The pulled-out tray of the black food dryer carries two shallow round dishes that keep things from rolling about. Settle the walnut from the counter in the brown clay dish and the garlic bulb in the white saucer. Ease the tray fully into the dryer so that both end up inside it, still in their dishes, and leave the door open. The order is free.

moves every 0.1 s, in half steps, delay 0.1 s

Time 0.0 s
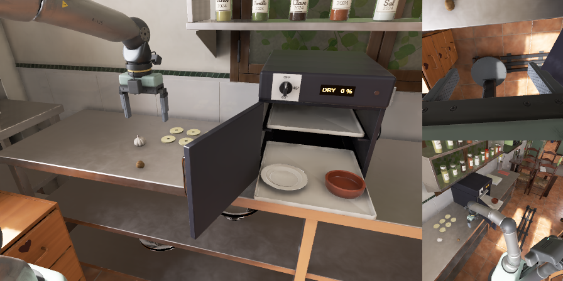C528 R452576434500600500596500472110e407496358

hold
B500495500
B500482500
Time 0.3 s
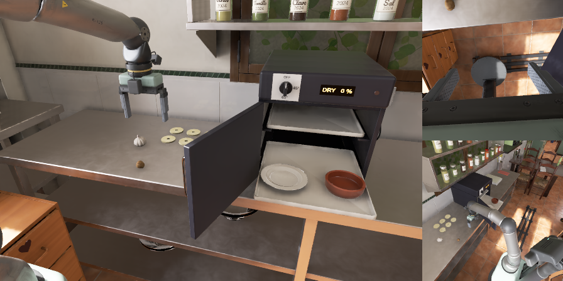C528 R452576434500600500596500472110e407496358

B500466500
B500455500
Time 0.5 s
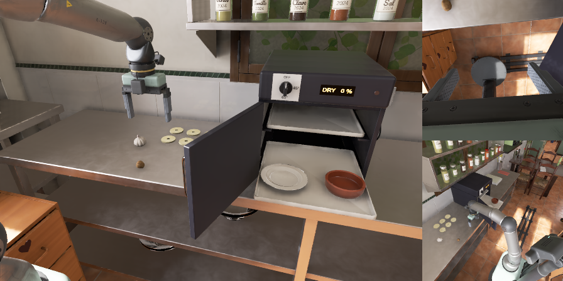C528 R456576432500600500596500472110e410496357

B500453499
B500459499
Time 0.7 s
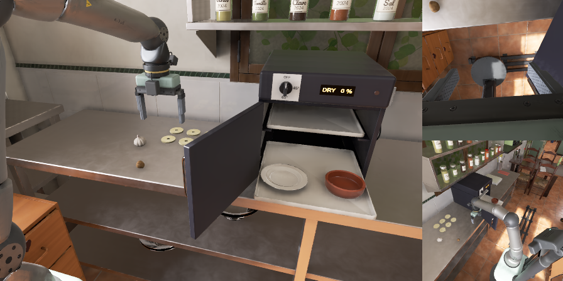C528 R467576429500600500596500472110e419496354

B500473500
B500490500
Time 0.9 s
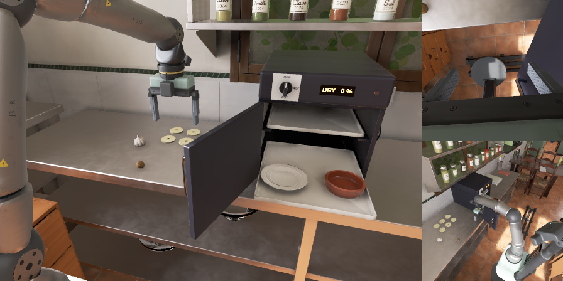C528 R476576426500600500596500471110e428496352

hold
hold
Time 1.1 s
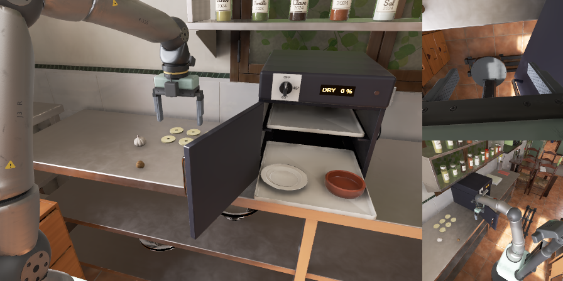C528 R477576426500600500596500471110e431496351

hold
hold
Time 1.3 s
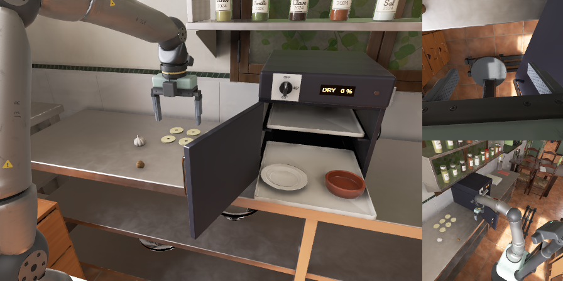C528 R476576426500600500596500471110e431496351

R499500502
R494504508
R484510519503500499500
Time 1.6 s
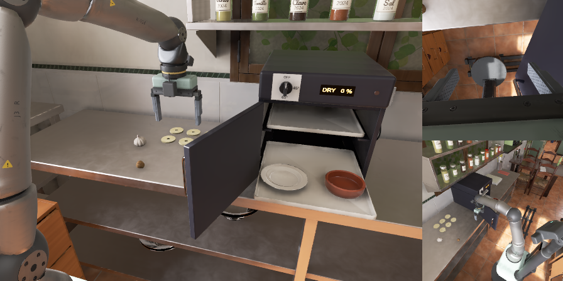C528 R476576426500600500596500471110e431496351

R471520537504500500500
R458530556505498498497
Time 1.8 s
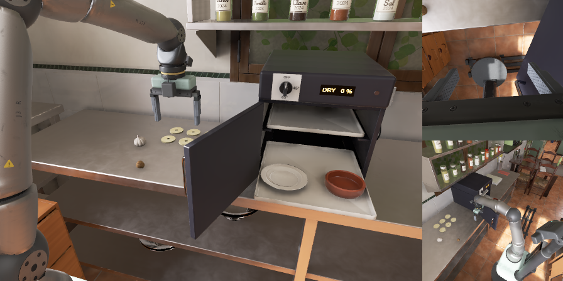C528 R475577428500600501596500471110e430496352

R449536571508498497500
R442538576510498498500
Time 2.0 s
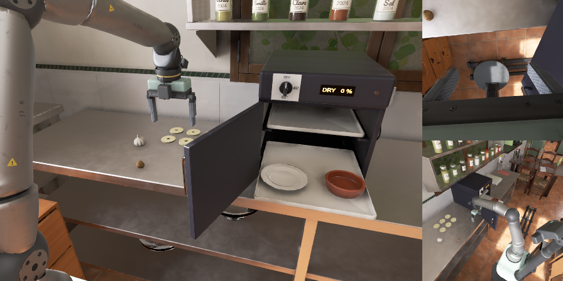C528 R470580434501600503596500472107e430497355

R441542578510498498500
R440544580510498498497
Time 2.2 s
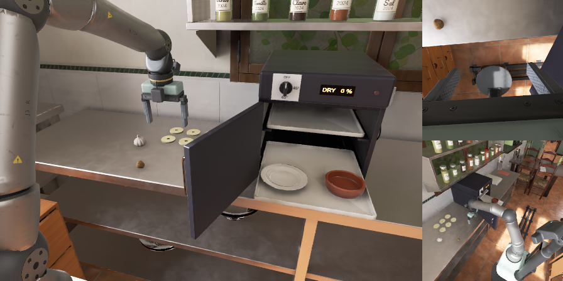C528 R464584443502600506596500472107e429499360

R441542578510498498500
R443540579510498498500
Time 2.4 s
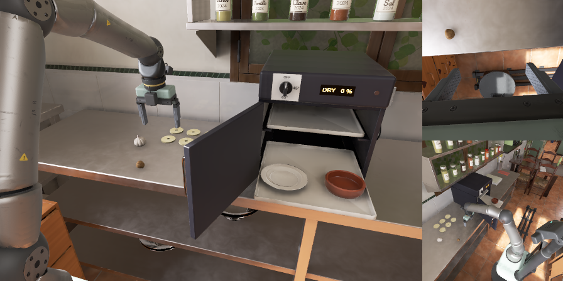C528 R457589452502600509596500473104e427502365

R442542581512498497500
R442544581512498497497
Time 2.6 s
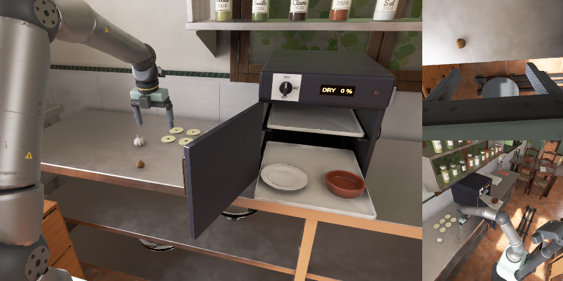C528 R451593460503599513597500474104e425505371

R440544580512498497500
R442544581512498497500
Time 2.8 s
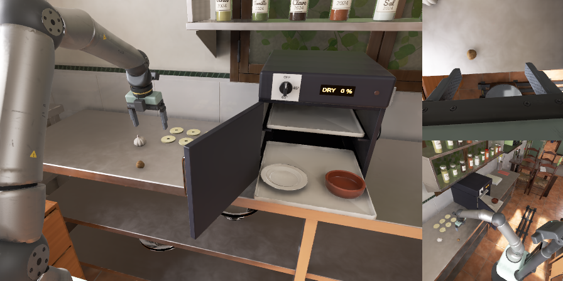C528 R444598469504598517597500475101e423509377

R445544580515498496500
R446544581515498496495
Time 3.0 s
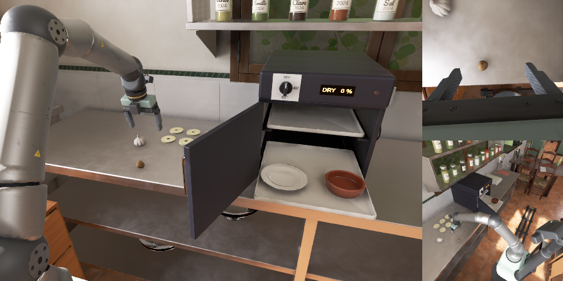C528 R437603478505598522597501475101e420513382

R446546581515498496500
R449548580518496495497
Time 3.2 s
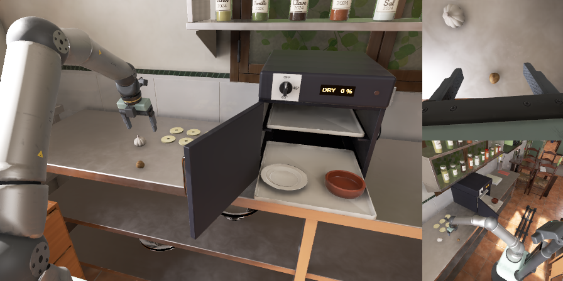C528 R431608487506596527597501476096e417518388

R452548579522496495500
R457546577522496495497
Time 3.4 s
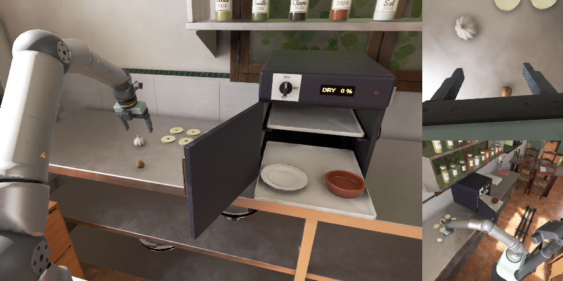C528 R425614496507594533597500477093e414524393

R467542566522496495500
R476536551520498494500
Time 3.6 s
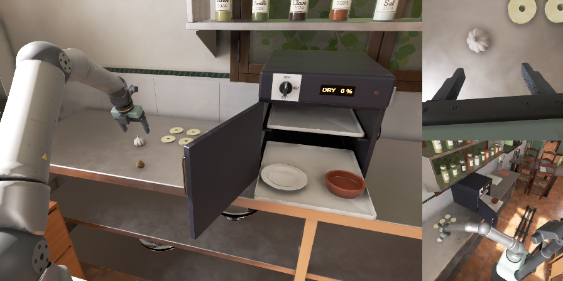C528 R420619505509591540598500479090e411531397

R489524532512498497500
R496518518
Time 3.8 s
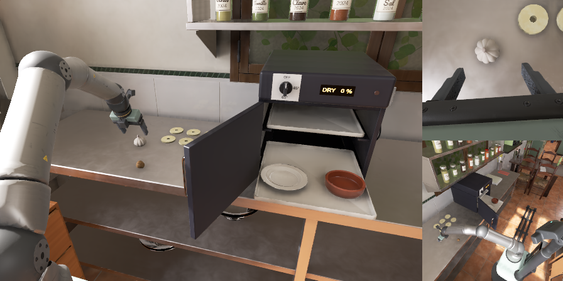C528 R417623510510588547598500479090e408535400

R503510508
R501502503
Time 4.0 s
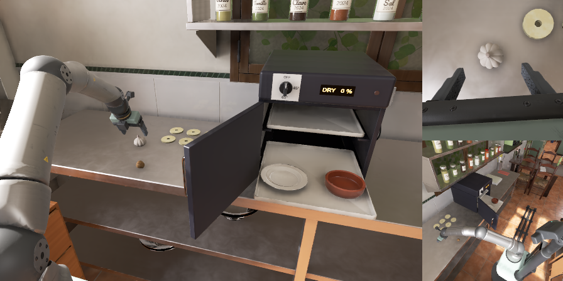C528 R417625512510587549598500480090e408537401

hold
hold
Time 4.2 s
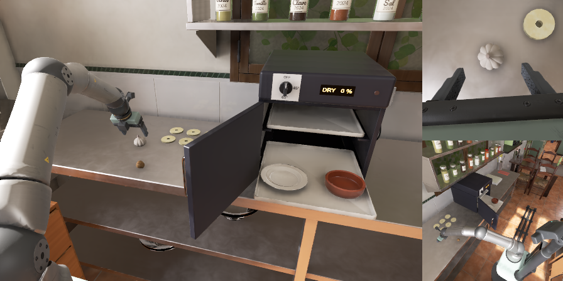C528 R417626513510587549598500480090e408538402

R499510506
R500524513
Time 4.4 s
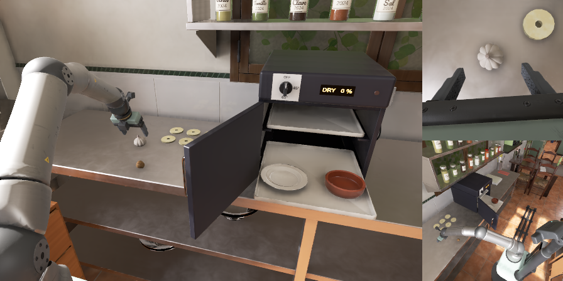C528 R417626513510587549598500480090e408538402

R502542523
R502550529501500498500
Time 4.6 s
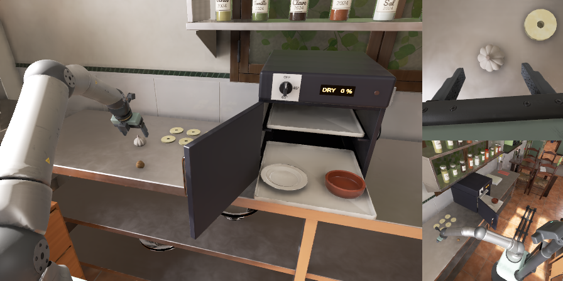C528 R417628514510587549598500480090e408540403

R503546526
R502534519
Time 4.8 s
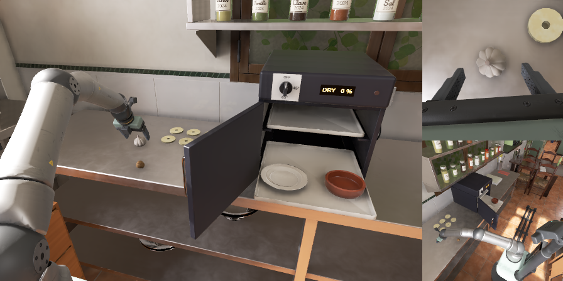C528 R417634518510587549598500480090e408546406

R502524514
R501518512
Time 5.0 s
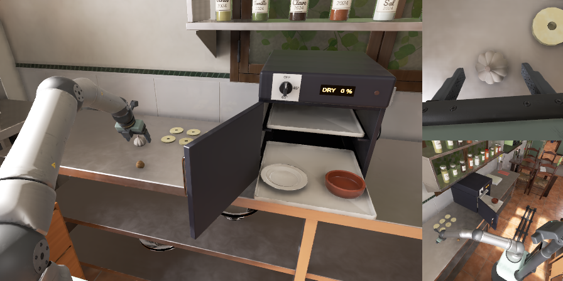C528 R417638520510587549598499480090e409551408

R502510505
hold
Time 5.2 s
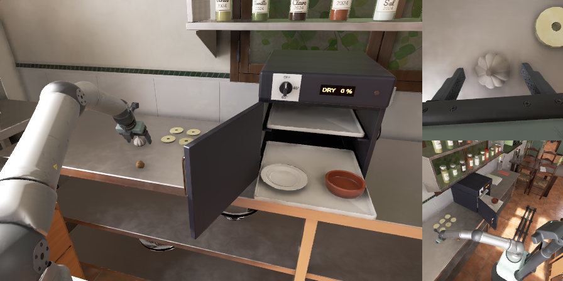C528 R417640521510587549598499480090e409553409

hold
R500498500500500500460
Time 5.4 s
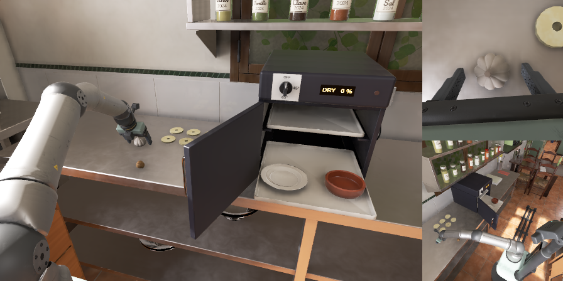C528 R417640521510587549598500480090e409554409

R500500500500500500460
R500500500500500500460
hold
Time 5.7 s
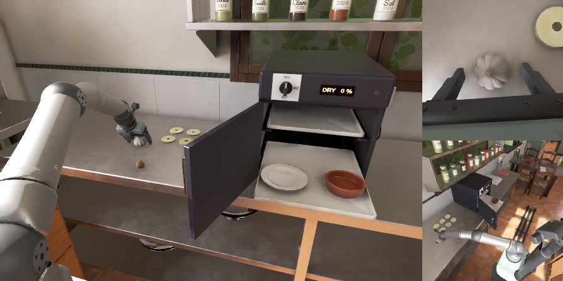C528 R417640521510587549598500480090e409553409

R500500500500500500460
R500500500500500500460
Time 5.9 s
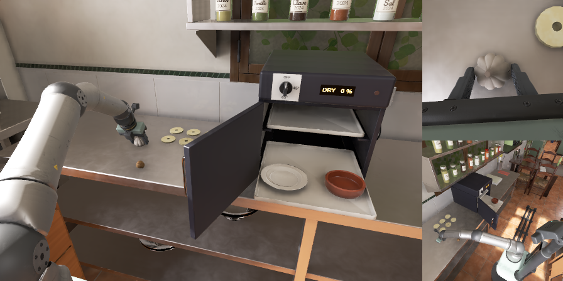C528 R417640521510587549598500480054e409553409

R500500500500500500490
R500498500500500500490
R500498500500500500490
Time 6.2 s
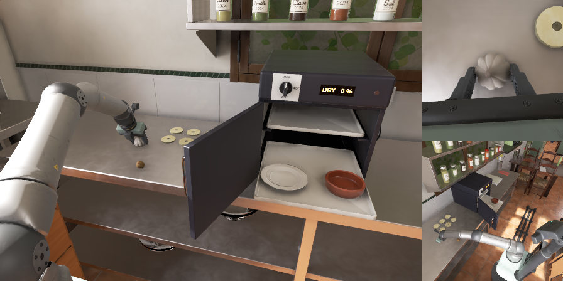C528 R417640521510587549598499480053e409554409

hold
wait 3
R500488500
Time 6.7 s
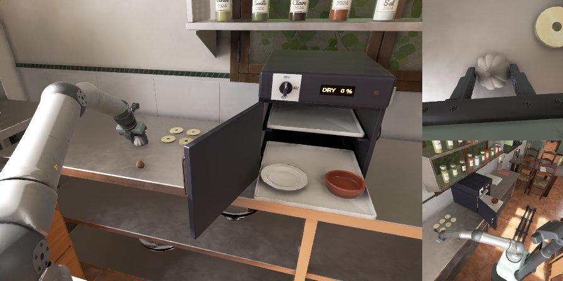C528 R417640521510587549598499480053e409553409

R503472499
R511448492500504500500
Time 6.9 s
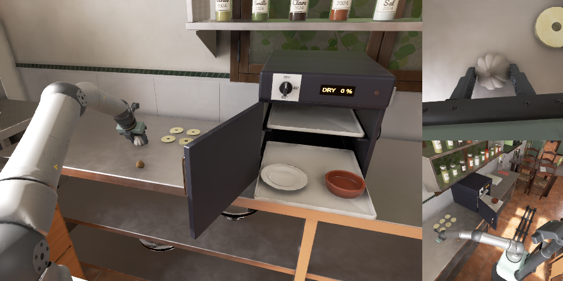C528 R417639521510587549598500480053e409553409

R521428483500506500500
R535416468500506500500
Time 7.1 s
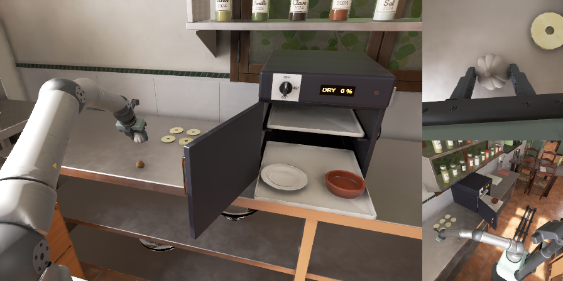C528 R418634520511587549598500479053e409549408

R552418456500506500500
R560424449
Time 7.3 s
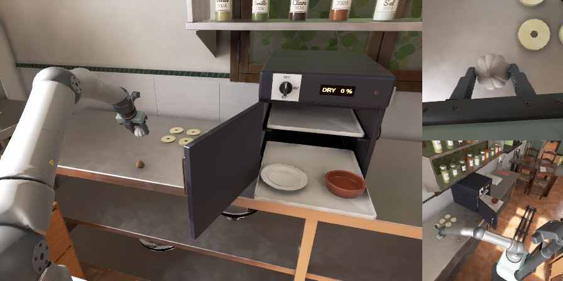C528 R422625517512586549597500477053e410541404

R564430444499504502500
R568434441
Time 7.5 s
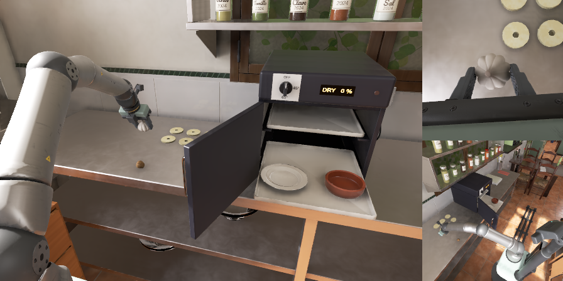C528 R429616512513586549597500475053e413532399

R570438440498504499500
R570442440
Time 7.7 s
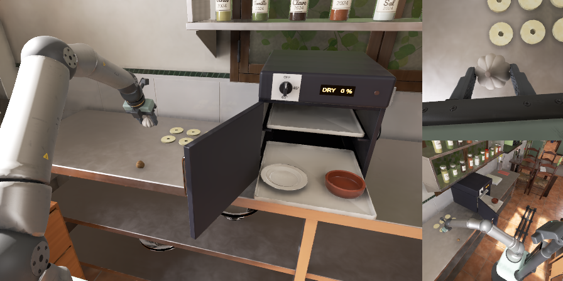C528 R436609505513586549597500474053e417524393

R571444438500504500500
R572444437
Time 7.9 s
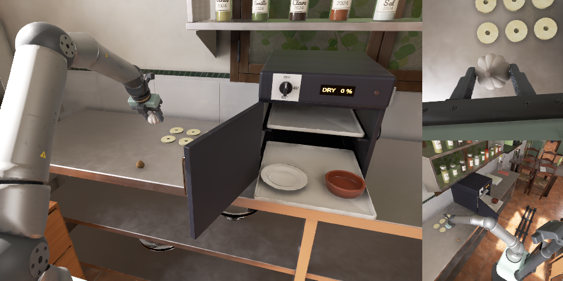C528 R444602499514586548596500473053e421518387

R572446437
R574448437498502499500e522462448
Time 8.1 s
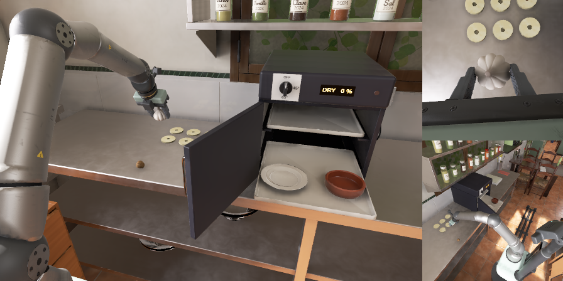C528 R452596491514586549596500472053e424512381

R575450436
R575450436500504500500
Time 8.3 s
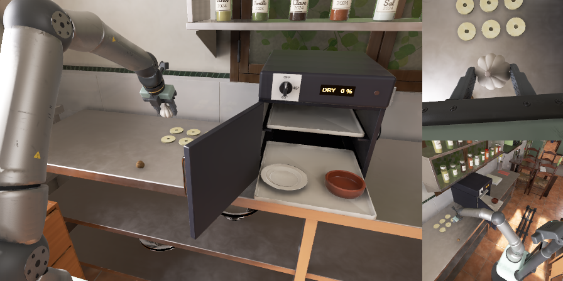C528 R461590484515586548596500471053e427508375

R576450437
R575450436499502502500
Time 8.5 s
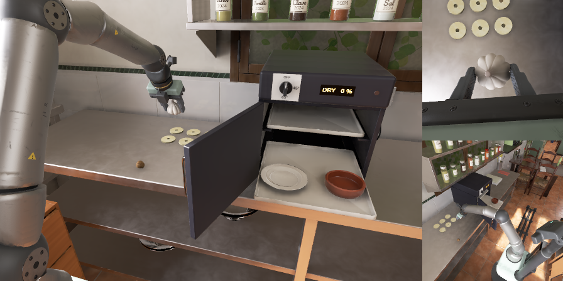C528 R469585477515586548595500470053e430504369

R575452436499504502500
R575452436
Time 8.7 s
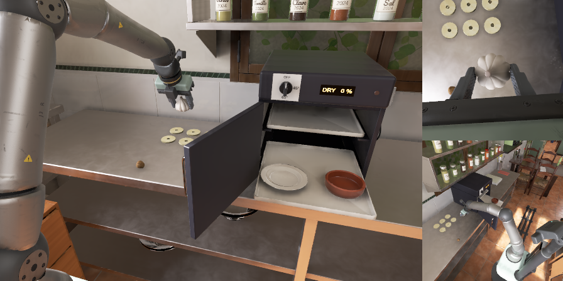C528 R477579470515586548595500469053e433501363

R575452436498502499500
R575454434498504499500
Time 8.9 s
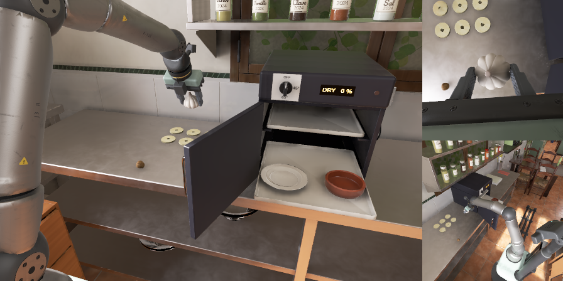C528 R486574463516586548595501468053e435499358

R575454434500504500500
R578454433500504500500
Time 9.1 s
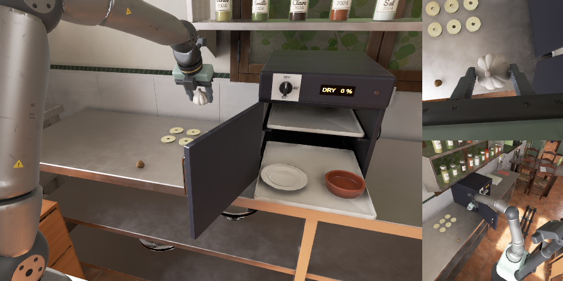C528 R494568456517587547594500467053e436498354

R578456433500504500500
R578460433500506500500
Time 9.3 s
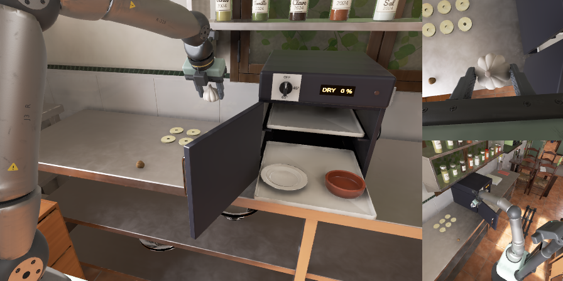C528 R503563448517587547594500465053e438497350

R579464431500506500500
R581472432500504500500
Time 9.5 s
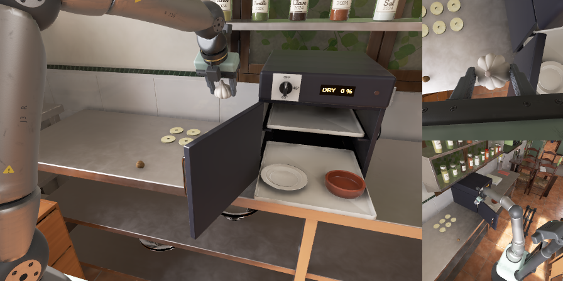C528 R511559441518587547593500463053e440496348

R582488430500506500500
R579514431500506500500
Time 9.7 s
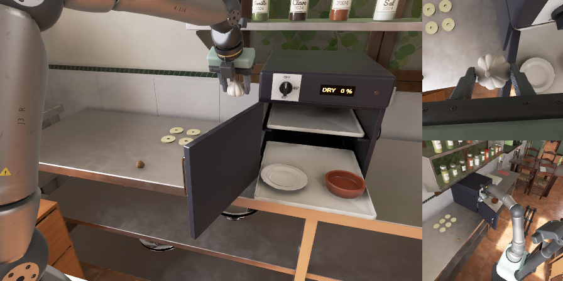C528 R520555433519587547593500462053e442496346

R574538433500504500500
R565562442500504500500
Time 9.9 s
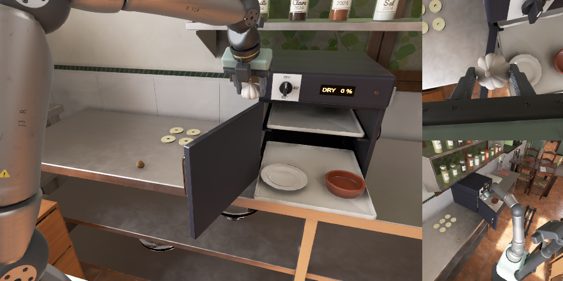C528 R529556425520587546592501460053e445497345

R556580451501504498500
R547592462499504497500
